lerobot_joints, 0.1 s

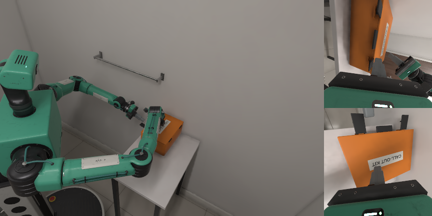R joints 84 7 -89 70 74 -65 -65, 722 102 171, 32 27 -91, 69 60 42, 0. L joints 45 62 -62 110 -113 16 -94, 638 218 153, 66 -65 -38, 23 -30 93, 0. Torso joints 655. Base. Camera 319 -752 1063, 34 72 -61, 93 -35 10
{"right_j1.pos": 84.5, "right_j2.pos": 6.9, "right_j3.pos": -89.4, "right_j4.pos": 70.1, "right_j5.pos": 74.5, "right_j6.pos": -65.2, "right_j7.pos": -65.2, "right_grip.pos": 0, "left_j1.pos": 45.1, "left_j2.pos": 62.0, "left_j3.pos": -62.5, "left_j4.pos": 110.2, "left_j5.pos": -112.6, "left_j6.pos": 16.4, "left_j7.pos": -93.5, "left_grip.pos": 0, "t1.pos": 655.1, "forward.pos": 0.0, "left.pos": 0.0, "turn_left.pos": 0.0}

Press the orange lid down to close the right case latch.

{"right_j1.pos": 83.6, "right_j2.pos": 3.4, "right_j3.pos": -89.3, "right_j4.pos": 65.0, "right_j5.pos": 74.2, "right_j6.pos": -64.3, "right_j7.pos": -66.7, "right_grip.pos": 4, "left_j1.pos": 42.2, "left_j2.pos": 61.4, "left_j3.pos": -60.0, "left_j4.pos": 112.1, "left_j5.pos": -118.5, "left_j6.pos": 17.7, "left_j7.pos": -88.7, "left_grip.pos": 1, "t1.pos": 655.0, "forward.pos": 0.0, "left.pos": 0.1, "turn_left.pos": 0.0}
